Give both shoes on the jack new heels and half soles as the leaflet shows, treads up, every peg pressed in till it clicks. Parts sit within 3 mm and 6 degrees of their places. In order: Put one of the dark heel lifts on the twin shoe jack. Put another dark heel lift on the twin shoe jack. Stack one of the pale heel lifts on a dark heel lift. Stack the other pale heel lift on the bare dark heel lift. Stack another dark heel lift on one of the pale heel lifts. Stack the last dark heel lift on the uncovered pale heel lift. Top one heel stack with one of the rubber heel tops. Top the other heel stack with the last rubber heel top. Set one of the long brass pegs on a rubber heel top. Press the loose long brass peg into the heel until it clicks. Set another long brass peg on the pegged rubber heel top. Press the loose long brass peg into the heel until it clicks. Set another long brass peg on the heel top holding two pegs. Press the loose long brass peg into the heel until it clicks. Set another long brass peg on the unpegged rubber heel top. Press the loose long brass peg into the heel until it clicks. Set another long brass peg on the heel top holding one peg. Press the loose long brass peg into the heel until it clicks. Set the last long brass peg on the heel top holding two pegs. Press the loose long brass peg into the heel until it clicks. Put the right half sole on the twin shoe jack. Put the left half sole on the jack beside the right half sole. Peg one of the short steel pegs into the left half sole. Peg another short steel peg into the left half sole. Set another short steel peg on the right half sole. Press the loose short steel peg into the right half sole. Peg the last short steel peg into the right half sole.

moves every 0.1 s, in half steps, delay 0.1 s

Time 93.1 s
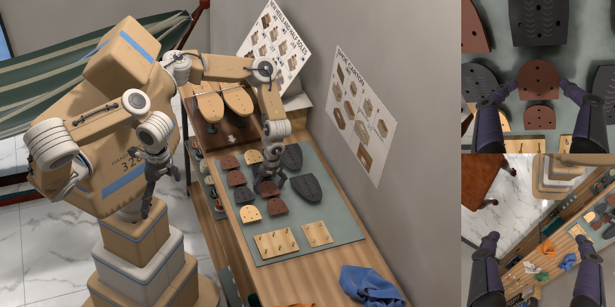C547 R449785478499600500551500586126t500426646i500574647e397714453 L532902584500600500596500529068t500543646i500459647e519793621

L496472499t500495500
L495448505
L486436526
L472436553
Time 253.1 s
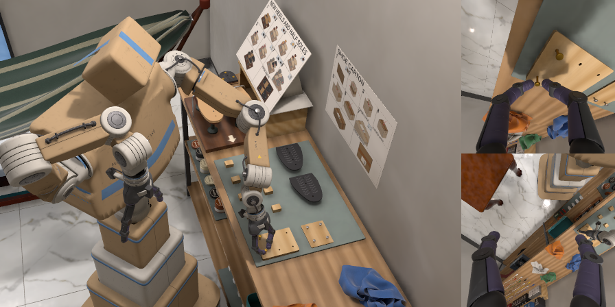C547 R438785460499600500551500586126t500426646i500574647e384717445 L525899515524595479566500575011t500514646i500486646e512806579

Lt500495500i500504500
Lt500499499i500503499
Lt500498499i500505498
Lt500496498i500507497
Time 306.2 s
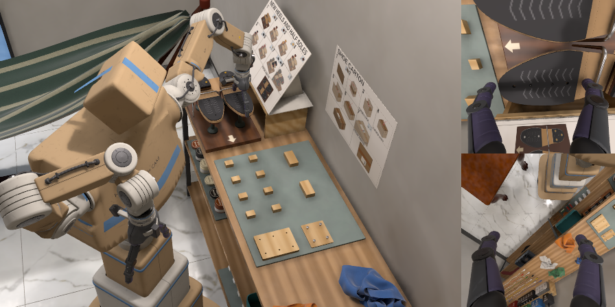C547 R445785431499600500551500586126t500426646i500574647e391717416 L506871674499600504469496595126t500582642i500420643e474762645

L496462499
L496456499
L496460499
L498470500
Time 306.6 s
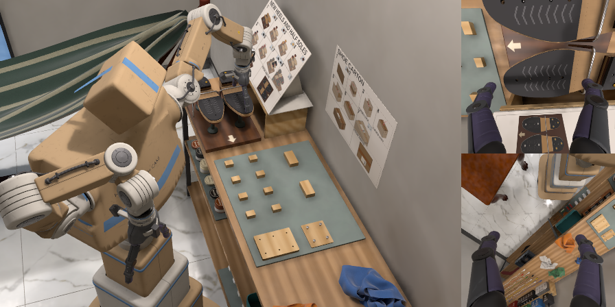C547 R445785431499600500551500586126t500426646i500574647e391717416 L505864674499600504469496595126t500582642i500420643e472758644

L498482500
hold
hold
L498496498
Lt500499501i500500501
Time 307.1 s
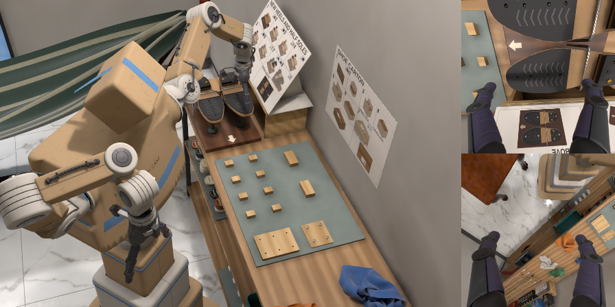C547 R445785431499600500551500586126t500426646i500574647e391717416 L506862674499600504469496595126t500582642i500420643e471755643

Lt500497502i500502502
Lt500495503i500505503
Lt500494503i500506503
hold
hold
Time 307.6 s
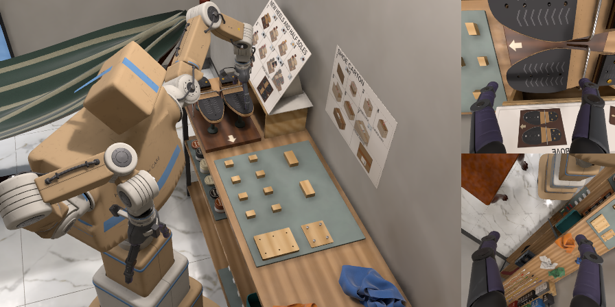C547 R445785431499600500551500586126t500426646i500574647e391717416 L506861674499600504469496595126t500577645i500423645e471755643

hold
hold
L498498460500506498500t500498500i500503500
L500500419501512496500t500488500i500513500
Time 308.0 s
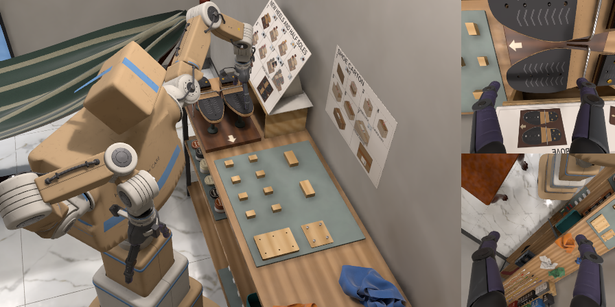C547 R445785431499600500551500586126t500426646i500574647e391717416 L506862673499600504469496595126t500574646i500425646e471755643

L500502397501514494500i500513500
L502504391499514494500t500490500i500512500
L502506391499514494500t500493500i500512500
L504508392499514494500t500494500i500512500
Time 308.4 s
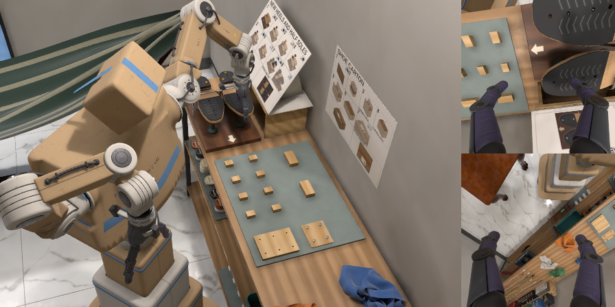C547 R444785431499600500551500586126t500426646i500574647e391717416 L507863652504600505479496598104t500561646i500441647e467752643

L510510393499514494500t500495500i500512500
L519512396499514494500t500494500i500512497
L529516398497514494500t500493500i500512492
L538520405497514494500t500492500i500513486
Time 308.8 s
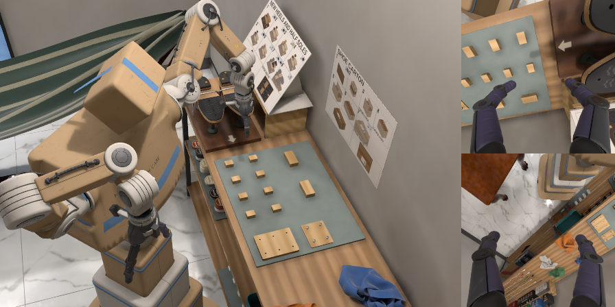C547 R445785431499600500551500586126t500426646i500574647e391717416 L510866629508600504489497599080t500553646i500456645e470754643

L547522410499514494500t500491498i500512487
L554524413499514494500t500491495i500510492
L556526417499514494500t500492492i500510497
L556526419499514494500t500491489i500511499
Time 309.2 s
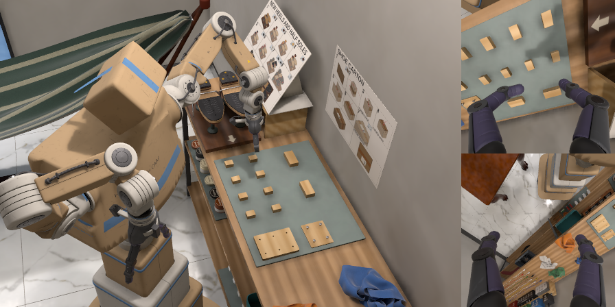C547 R445785431499600500551500586126t500426646i500574647e391717416 L521871611512599502500498600054t500542643i500471631e484765642

L558526416499514494500t500489489i500511500
L558524416499514494500t500490492i500505500
L558524418499514492500t500493496i500504500
L557526421499514492500t500494499
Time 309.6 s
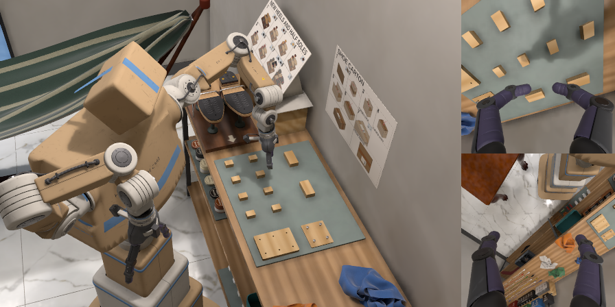C547 R445785431499600500551500586126t500426646i500574647e391717416 L534877593516599500510499599031t500529631i500482631e498781635

L558526418499514494500t500495500e554558441
L560526416499514494500t500492500e553554433
L558524418499514492500
L556526419499514492500
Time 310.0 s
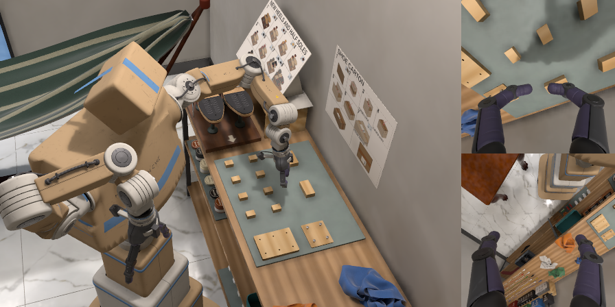C547 R445785431499600500551500586126t500426646i500574647e390717416 L547884575520598497520499598021t500521630i500484631e509793623

L557524421499514492500t500501499i500501499
L557526421499514492500t500500499i500504498
L559526420499514492500t500501500i500501500
L559526420497514494500t500498500i500503499
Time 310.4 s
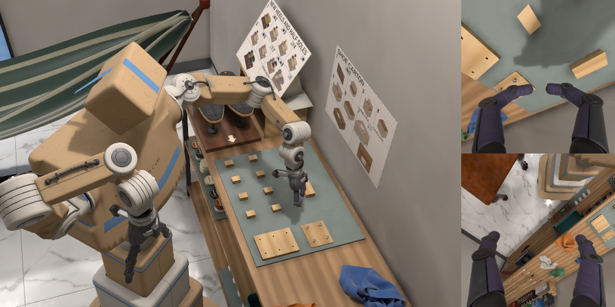C547 R445785431499600500551500586126t500426646i500574647e390717416 L560890558523597493530499595018t500520629i500485630e516802608

L558524418497514492500t500497501i500498501
L560526418497514492500
L559526420497514492500
L557524423497512492500
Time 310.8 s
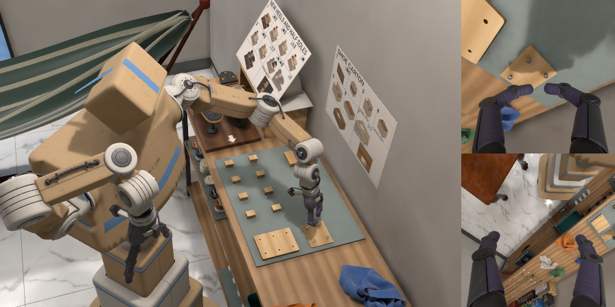C547 R445785431499600500551500586126t500426646i500574647e390717416 L573896541525596489540500592016t500517630i500485630e521807589

L541516447499508494500
L522506470499506496500
L507500493499502496500
hold
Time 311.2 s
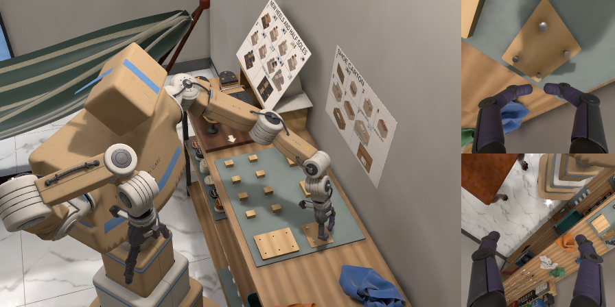C547 R445785431499600500551500586126t500426646i500574647e390717416 L581899530526595486546500589016t500517630i500484630e522808570

hold
hold
hold
hold
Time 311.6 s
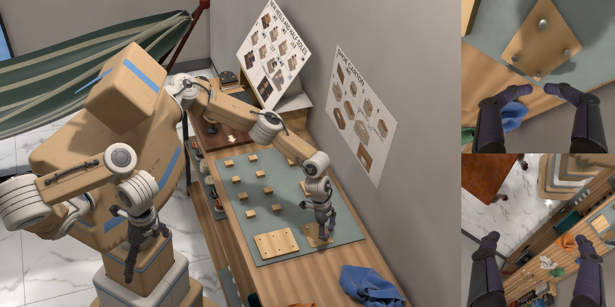C547 R445785431499600500551500586126t500426646i500574647e390717416 L581899531527595486546500589016t500517630i500484630e522809570

L494496503
hold
hold
hold
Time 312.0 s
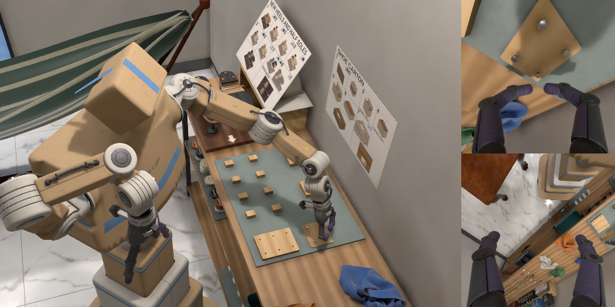C547 R445785431499600500551500586126t500426646i500574647e390717416 L581899531528595486545500589016t500517630i500484630e522809571

L494508501
L494522501
L494526501
L496520501
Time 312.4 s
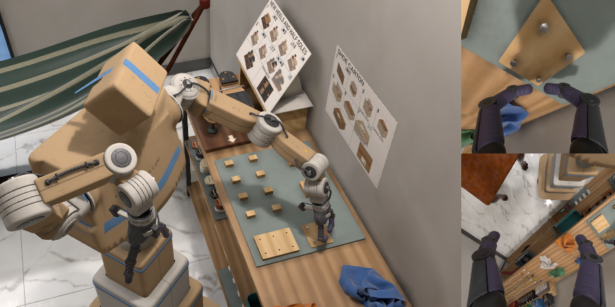C547 R445785431499600500551500586126t500426646i500574647e390717416 L581903531527595486545500589016t500517630i500484630e521810569

L496510501
hold
L496496503
hold
hold
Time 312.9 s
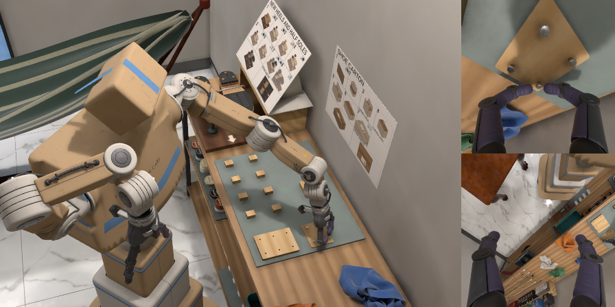C547 R445785431499600500551500586126t500426646i500574647e390717416 L581906531527595486545500589016t500517630i500484630e520811565

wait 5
L494494501t500495500i500505500
hold
Li500505500
Lt500496500i500505500
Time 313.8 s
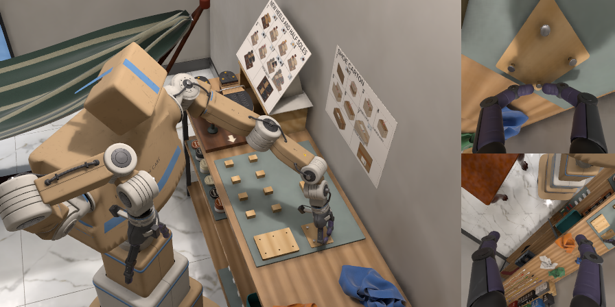C547 R445785431499600500551500586126t500426646i500574647e390717416 L581905531527595486545500589010t500513630i500487631e520811565

Li500505500
Lt500496500i500505500
Lt500500498i500503498
Lt500499497i500505496
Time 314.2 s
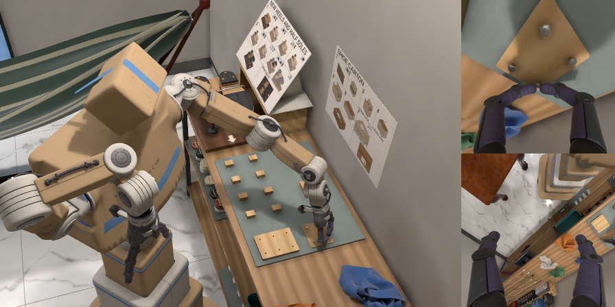C547 R444785431499600500551500586126t500426646i500574647e390717416 L581905531527595486545500589004t500510631i500490632e520811566

hold
Lt500496499i500505498
L496494503t500496499i500504499
L496492503t500497499
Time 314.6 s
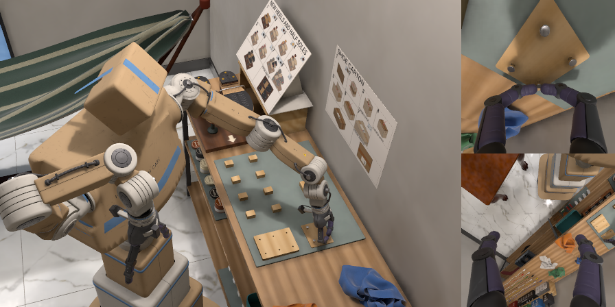C547 R445785431499600500551500586126t500426646i500574647e390717416 L581905531527595486545500589004t500512630i500491630e520811565

L496490501
L496484501
L489474510
L479458523
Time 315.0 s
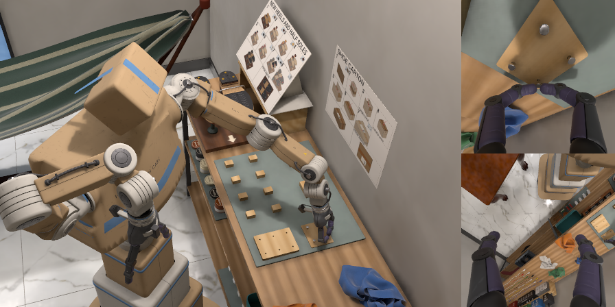C547 R445785431499600500551500586126t500426646i500574647e390717416 L581904531527595486545500589004t500511630i500491631e520811567

L464454546
L448462571
L436468587e486480619
L433470591i500505497
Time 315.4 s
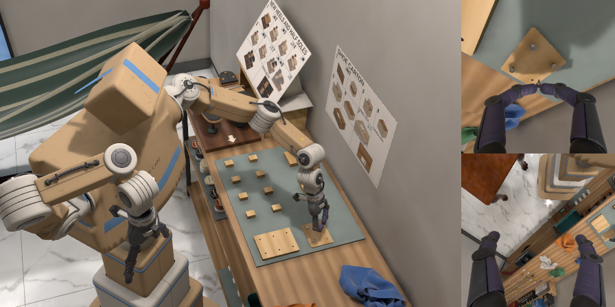C547 R445785431499600500551500586126t500426646i500574647e390717416 L575896539528595486545499589004t500511630i500491631e521809588

L433470589t500497499
L434472587t500496498i500506496
L437472589
L437470589t500497498
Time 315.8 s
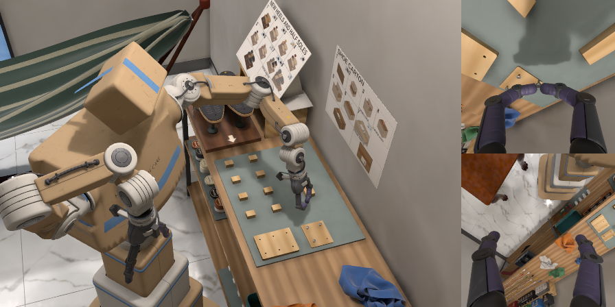C547 R445785431499600500551500586126t500426646i500574647e390717416 L561890558529595486545499589004t500511631i500491631e515802611

L435470591
L435470589
L435470589
L434472587
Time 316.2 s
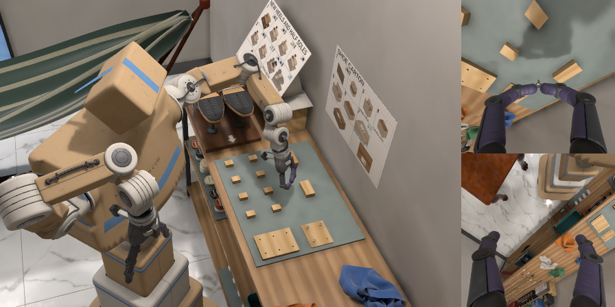C547 R445785431499600500551500586126t500426646i500574647e390717416 L548884577528595486545499589004t500511631i500491631e504791629

L435470589
L437470589i500505497
L437470589
L438470586t500497499i500504498e440424519
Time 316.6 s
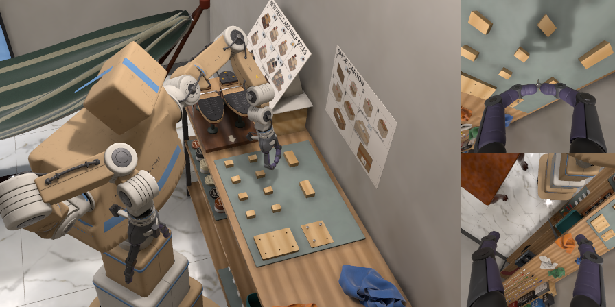C547 R445785431499600500551500586126t500426646i500574647e391717416 L535879596528595486545499589004t500511631i500491631e492773639

L438470586e439432513
L436470587e438436507
L435470589t500497498
L437470589
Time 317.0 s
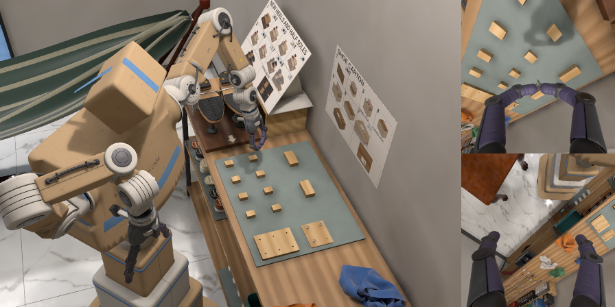C547 R445785431499600500551500586126t500426646i500574647e391717416 L522873615528595486545500589004t500511631i500491631e479758642

L439470592
L443472590
L448474597
L457480602
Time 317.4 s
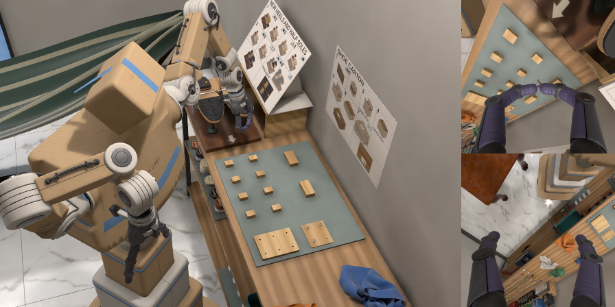C547 R445785431499600500551500586126t500426646i500574647e391717416 L510867634528595486545500589003t500511631i500491631e468748641

L469486604
L482490608
L490492609
L496496608
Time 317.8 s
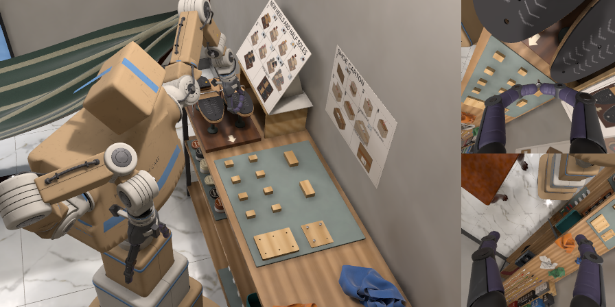C547 R445785431499600500551500586126t500426646i500574647e391717416 L503865656527595486545500589003t500511631i500491631e464749642

L498500609502498500500
L500506607
L499510587
L497514547
